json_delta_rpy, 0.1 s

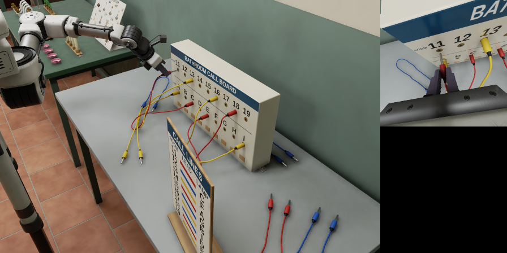R 776 87 211, 57 -1 -82, -3 -100 -1, 14. Base. Camera 152 -1014 885, 44 66 -60, 82 -57 -2

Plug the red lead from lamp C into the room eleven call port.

{"arm": {"position": {"x": 2.0, "y": -1.1, "z": 1.1}, "rotation": {"roll": -0.5, "pitch": 1.0, "yaw": 0.5}, "grip": 0.00}}
